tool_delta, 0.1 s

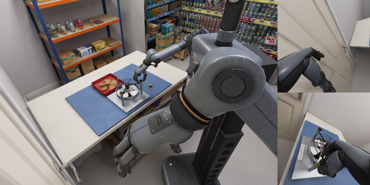R -25 782 1061, 1 100 -1, -97 1 -26, 31, tips 17 23 123, 26 70 125, 6 70 125, -13 40 67. L 7 331 188, 0 100 0, 99 0 12, 96, tips 17 13 122, 29 -106 123, 6 -107 125, -18 -107 121. Base. Camera 946, -3 65 76, 100 5 0

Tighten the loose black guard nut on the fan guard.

R500500500500500463499t500499500i500501500r500500500 L499500500 B500500500
